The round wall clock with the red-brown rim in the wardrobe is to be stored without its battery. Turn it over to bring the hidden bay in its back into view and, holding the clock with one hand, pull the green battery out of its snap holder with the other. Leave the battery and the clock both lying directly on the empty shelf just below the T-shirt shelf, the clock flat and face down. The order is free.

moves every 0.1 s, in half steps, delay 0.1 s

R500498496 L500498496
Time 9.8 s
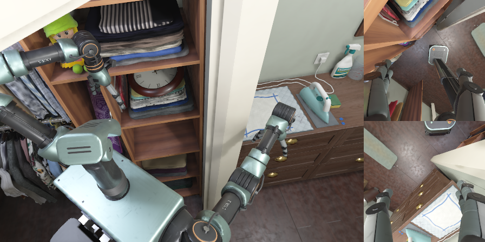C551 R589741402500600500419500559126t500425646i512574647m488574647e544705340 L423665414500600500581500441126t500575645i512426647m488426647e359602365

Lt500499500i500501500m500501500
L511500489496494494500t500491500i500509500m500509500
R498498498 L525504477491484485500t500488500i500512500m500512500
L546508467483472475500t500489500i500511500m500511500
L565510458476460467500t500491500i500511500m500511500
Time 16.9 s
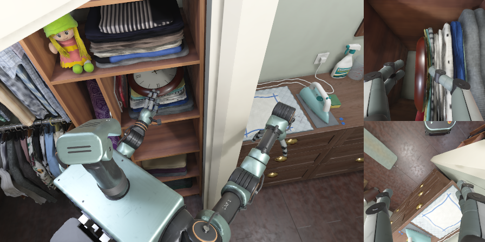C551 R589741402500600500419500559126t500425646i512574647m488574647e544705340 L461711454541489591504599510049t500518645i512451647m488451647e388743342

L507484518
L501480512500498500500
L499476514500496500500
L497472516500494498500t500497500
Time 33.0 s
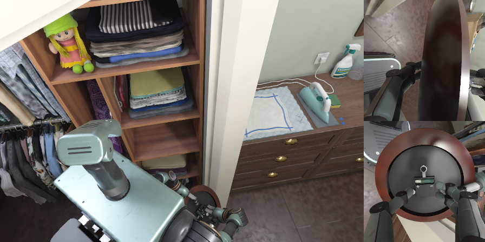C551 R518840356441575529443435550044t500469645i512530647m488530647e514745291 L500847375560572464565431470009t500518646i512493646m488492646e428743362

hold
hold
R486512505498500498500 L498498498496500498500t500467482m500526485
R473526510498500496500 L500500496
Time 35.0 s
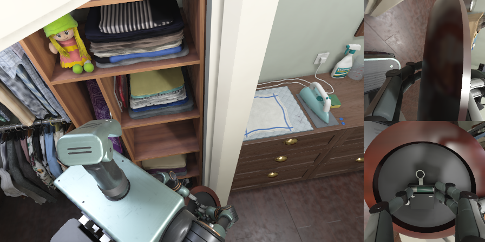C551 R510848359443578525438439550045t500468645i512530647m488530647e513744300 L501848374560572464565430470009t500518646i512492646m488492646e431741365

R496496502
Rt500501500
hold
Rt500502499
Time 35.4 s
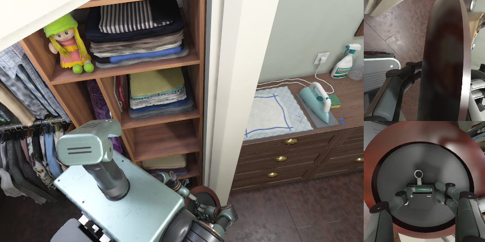C551 R509848360443579525438439550046t500467646i512530647m488530647e512744300 L501848374560572464565430470009t500518646i512492646m488491646e431741365

Rt500506499i500496500m500496500
Ri500495500m500495500
Rt500501500i500495500m500495500
Ri500495500m500495500
Rt500504499i500498499m500498499
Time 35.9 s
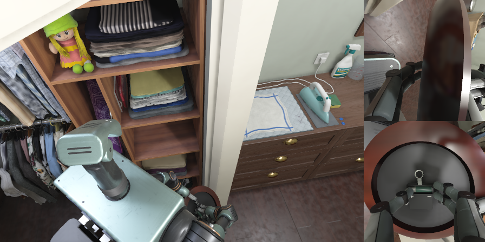C551 R509848360443578525438439550040t500468646i512526647m488526647e512744300 L501848374560572464565430470009t500518646i512492646m488492646e431741365

Rt500516496i500491497m500490497
Rt500528490i500482493m500482493
Rt500536485i500476491m500475491
Rt500535484 Lt500468483i500527484m500528483
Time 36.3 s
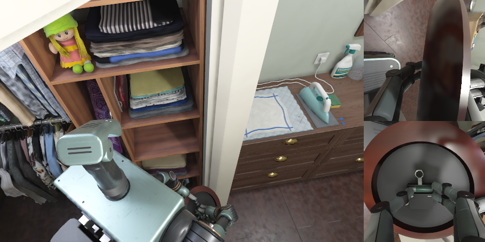C551 R509848360443578525438439550036t500470645i512523645m488522645e512744300 L501848374560571464565430470009t500518646i512492646m488491646e430741365

hold
Rm500477491
Rm500477491
hold
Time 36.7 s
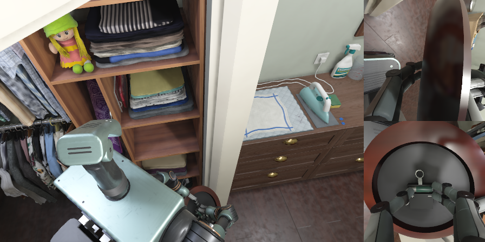C551 R510848360443578525438439550035t500470645i512523646m488523646e512744300 L501848374560571464565430470009t500518646i512492646m488491646e430741365

hold
hold
hold
hold
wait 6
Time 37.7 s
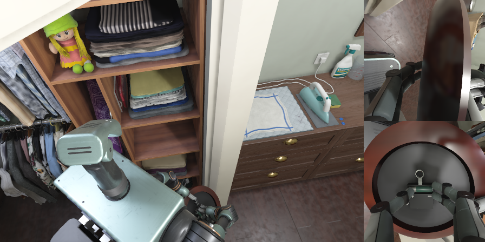C551 R510848360443578525438439550035t500470645i512523646m488523646e512744300 L501848374560571464565430470009t500518646i512492646m488492646e430742365

hold
hold
hold
hold
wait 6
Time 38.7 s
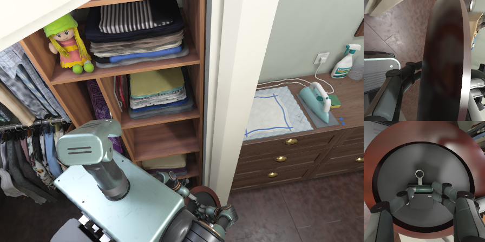C551 R510848360443578525438439550035t500470645i512523646m488523646e512744300 L501848374560571464565430470009t500518646i512492646m488492646e430742365

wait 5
Lt500469483m500529482
hold
hold
hold
hold
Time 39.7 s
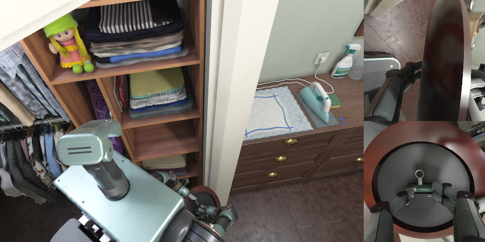C551 R510848360443578525438439550035t500470645i512523646m488523646e512744300 L501848374560571464565430470009t500518646i512492646m488492646e430742365

hold
hold
hold
hold
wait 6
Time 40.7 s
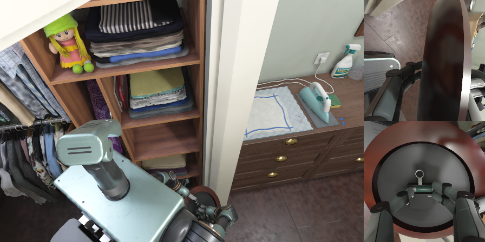C551 R510848360443578525438439550035t500470645i512523646m488523646e512744300 L501848374560571464565430470009t500518646i512492646m488492646e430742365

hold
hold
hold
hold
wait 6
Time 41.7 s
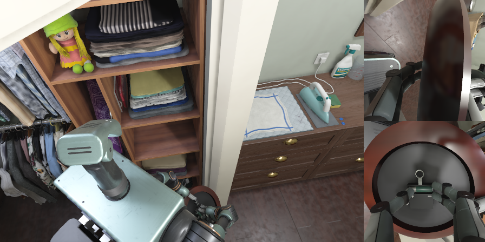C551 R510848360443578525438439550035t500470645i512523646m488523646e512744300 L501848374560571464565430470009t500518646i512492646m488492646e430742365

hold
hold
hold
hold
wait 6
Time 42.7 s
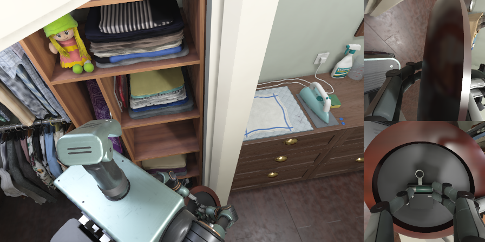C551 R510848360443578525438439550035t500470645i512523646m488523646e512744300 L501848374560571464565430470009t500518646i512492646m488492646e430742365

hold
hold
hold
hold
Lt500469484m500530481
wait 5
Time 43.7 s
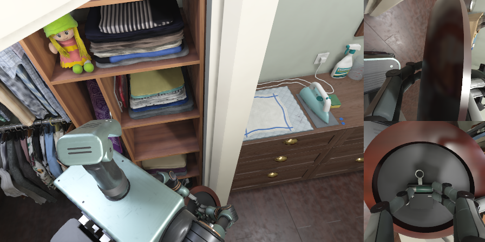C551 R510848360443578525438439550035t500470645i512523646m488523646e512744300 L501848374560571464565430470009t500518646i512493646m488492646e430742365

hold
hold
hold
hold
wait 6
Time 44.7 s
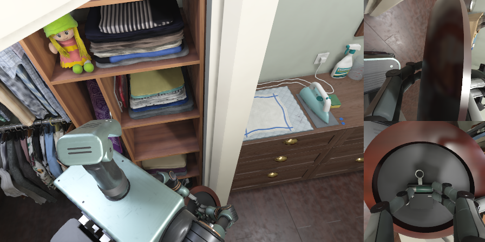C551 R510848360443578525438439550035t500470645i512523646m488523646e512744300 L501848374560571464565430470009t500518646i512493646m488492646e430742365

hold
hold
R496498500498500496500
R496496500496500494500
R496496500496500492500
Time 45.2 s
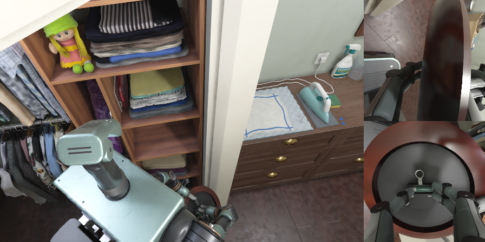C551 R510848360444579525438440550035t500470645i512523646m488523646e512744299 L501848374560571464565430470009t500518646i512493646m488492646e430741365

R496496502494498492500
R496496502494498492500
R496496502495498490500
R496498500495500490500
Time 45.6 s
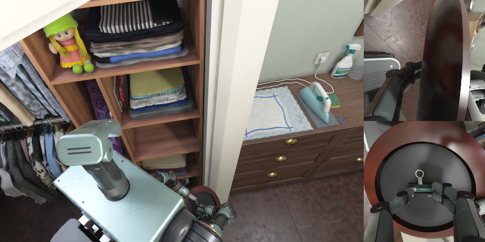C551 R510847360448583521434445552035t500470645i512523646m488523646e509744298 L501848374560571464565430470009t500518646i512493646m488492646e430741365

R496498500494500492500
R496498500494498492500
hold
R498500500496500494500t500535485
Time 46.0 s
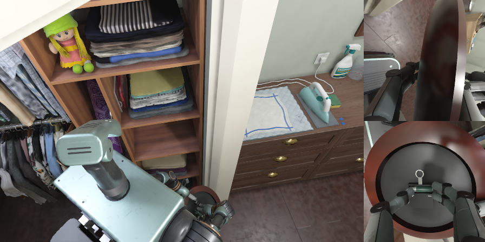C551 R509847360452586518431450553035t500470645i512523646m488523645e505745297 L501848374560571464565430470009t500518646i512492646m488491646e430741366

R498500500494500492500
hold
R496502500494500492500
Lt500470485m500531480
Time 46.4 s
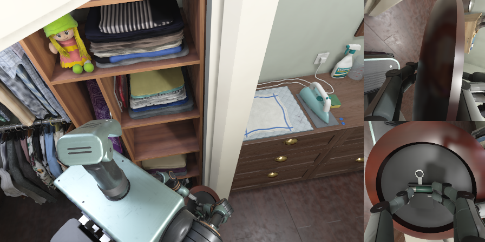C551 R509846360454587517430452553035t500470645i512523645m488523645e504745297 L501848374561571463564429471009t500518646i512492646m488491646e431741366

R498500500494500492500
R498500500494498492500
R498502500494500492500
R498502500494500492500m500478492
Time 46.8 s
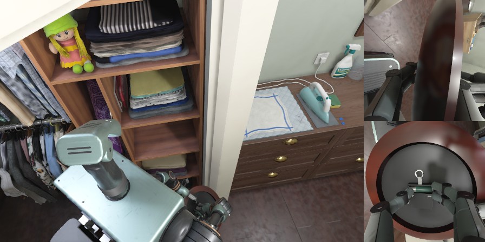C551 R509846360456588515428455553035t500469646i512522645m488522645e503745297 L501848374561570463564429471009t500518646i512492646m488491646e430741366

R498502498495500490500t500536484
hold
R498502498494500492500
hold
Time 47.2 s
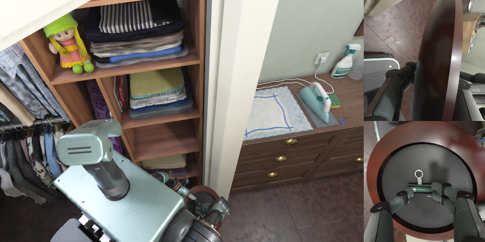C551 R509846360458590514427457554036t500469646i512522645m488522644e502745297 L501848374561570463564429471009t500518646i512492646m488491647e430741366

R500502498494500492500
hold
hold
R498504498
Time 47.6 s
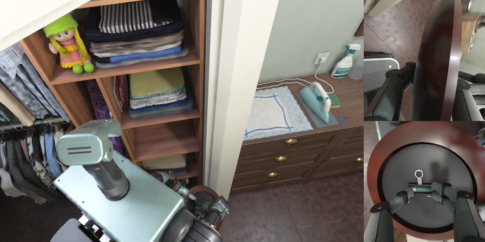C551 R509846360459590513427459554036t500469646i512522645m488522644e501745297 L501848374561570463564429471009t500518646i512492646m488491647e431741366

hold
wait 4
Li500528483m500532479
hold
hold
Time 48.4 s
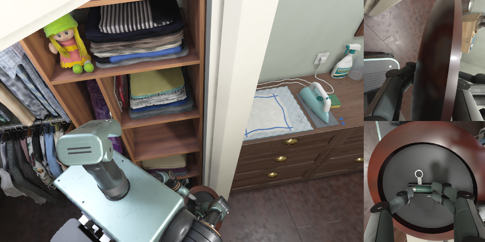C551 R509846360459590513427459554036t500469646i512522645m488522644e501745297 L501848374561570463564429471009t500518646i512492646m488491647e430741366

hold
hold
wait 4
R500502498496500496500
hold
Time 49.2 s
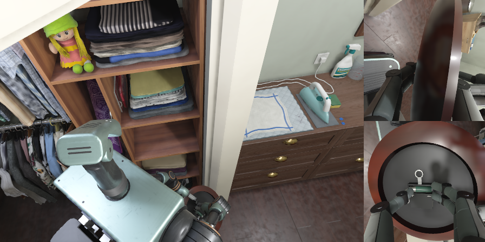C551 R509846360459590513427459554035t500469646i512522645m488522644e501745297 L501848374561570464564429471009t500518646i512492646m488491647e431741366

hold
hold
hold
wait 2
Lt500471486m500532478
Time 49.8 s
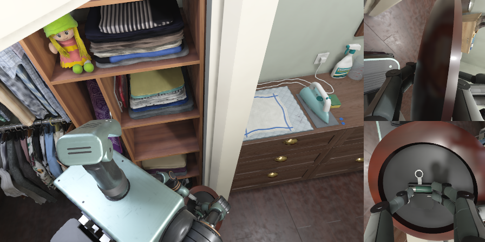C551 R509846360459590513427459554035t500469646i512522645m488522644e501745298 L501848374561570464564429471009t500518646i512492646m488491647e431741366

hold
hold
hold
hold
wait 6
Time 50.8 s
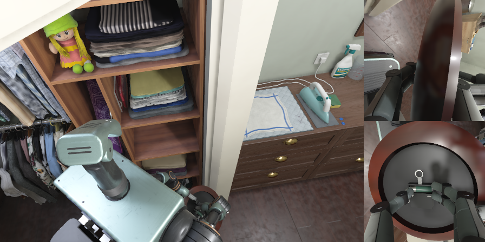C551 R509846360459590513427459554035t500469646i512522645m488522644e501745298 L501848374561571464564429471009t500518646i512492646m488491647e431741366

hold
hold
hold
hold
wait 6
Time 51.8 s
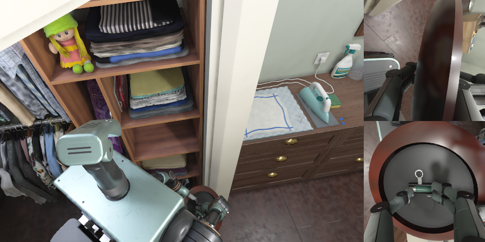C551 R509846360459590513427459554035t500469646i512522645m488522644e501745298 L501848374561571464564429471009t500518646i512492646m488491647e431741366

hold
Lm500533477
hold
hold
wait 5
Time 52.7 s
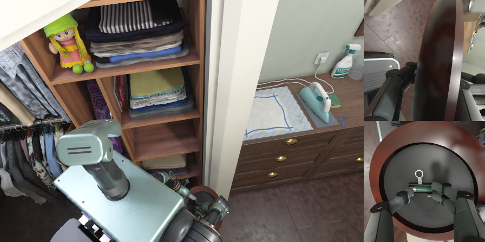C551 R509846360459591513427459554035t500469646i512522645m488522645e501745298 L501848374561571464564429471009t500518646i512492646m488491646e431741366

R498502500496500494500
hold
R498502498496500494500
R498502498494500492500
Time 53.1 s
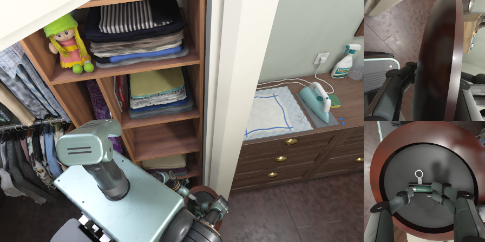C551 R509846360460591512426460554036t500469646i512522645m488522644e501745298 L501848374561571464564429471009t500518646i512492646m488491646e431741366

hold
hold
R498500500496500494500
R496498500
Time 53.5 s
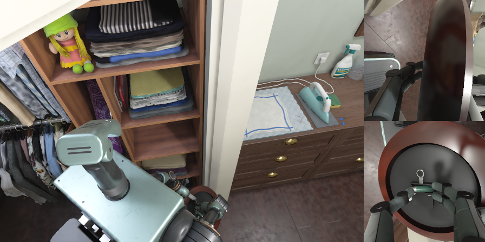C551 R510846360463592510425464555035t500471645i512523646m488523645e500745298 L501848374560571464565430470009t500518646i512493646m488492646e430741366

R496498500496500496500t500534485
R496498500498500496500
hold
R496500500498500498500
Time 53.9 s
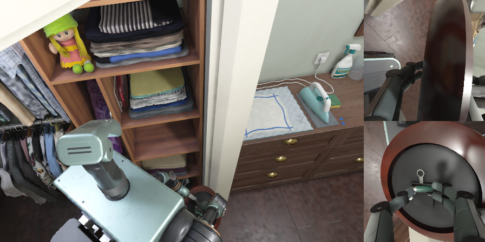C551 R510846360466594508424467556035t500471645i512523646m488523645e498744299 L501848374560572464565430470009t500518646i512493646m488492646e431741365

hold
hold
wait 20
R498500500502500500500
R498500500504500502500
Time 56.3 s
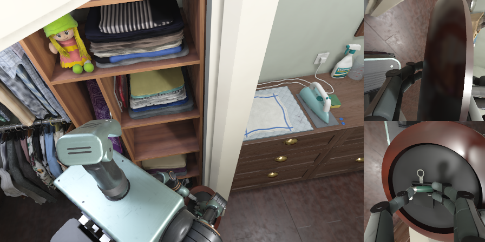C551 R510846360467594508423468556035t500471645i512523646m488523645e498744299 L501848374560572464565431470009t500518646i512493646m488492646e431741365

R498500498504500506500
R498502498506500508500
R498502500506500506500
R498502500506502506500
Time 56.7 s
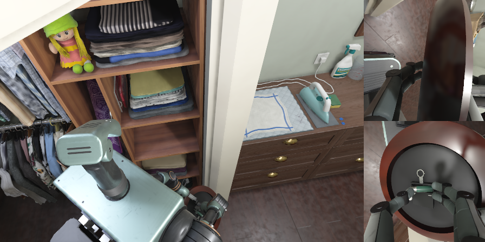C551 R510846360463592510425463555035t500471645i512523646m488523645e500745298 L501848374560572464565430470009t500518646i512493646m488492646e430741365

R498500500506502506500
R498500498506500508500
R498500500506500506500
R498500500
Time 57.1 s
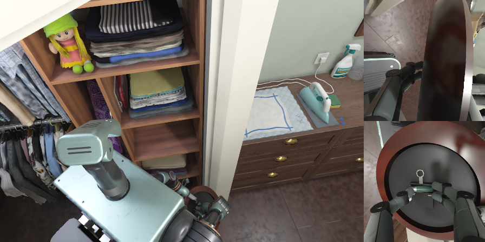C551 R510847360458590514427458554035t500471645i512523646m488523645e502745298 L501848374560572464565430470009t500518646i512493646m488492646e430742365

R498500500502500502500
hold
hold
hold
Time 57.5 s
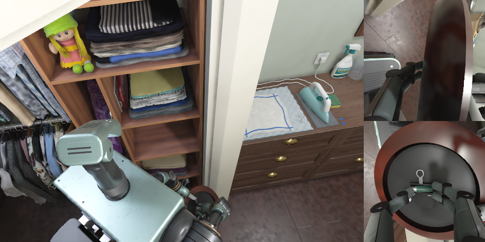C551 R510847360457589515428457554035t500471645i512523646m488523645e503745298 L501848375560572464565430470009t500518646i512493646m488492646e430742365

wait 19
Lt500471486i500527484m500533476
hold
hold
hold
hold
hold
hold
hold
hold
hold
hold
hold
hold
hold
hold
hold
hold
hold
hold
Rt500533486i500478492m500478492
Rt500522493i500488496m500488496
Rt500505499i500502500m500502500
Rt500496501i500509501m500509501
Ri500510501m500510501
Rt500495501i500511501m500511502
Rt500497500i500504500m500504500
R498500498t500497500
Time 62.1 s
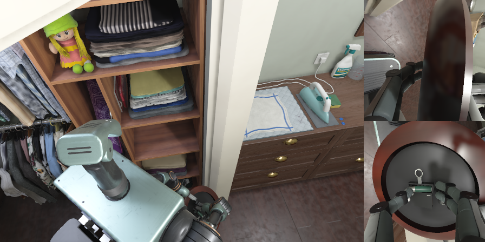C551 R510847360457589515428457554047t500468646i512532647m488532647e503745298 L501848374560572464565430470009t500518646i512493646m488492646e431741365

Ri500499500m500499500
Rm500499500
Ri500499500
Rt500499500
hold
R500500496
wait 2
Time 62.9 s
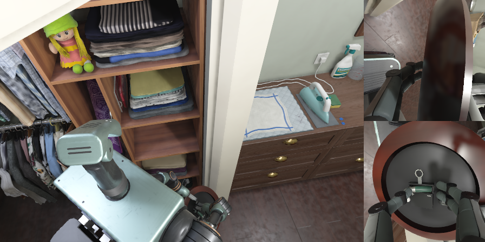C551 R510847360457589515428457554049t500466645i512532647m488532647e503745298 L501848374560572464565430470009t500518646i512493646m488492646e431741365

R502496496500502500500
R513486491498506502500
R519480487496510504500t500500501
R519482487492518508500t500501500
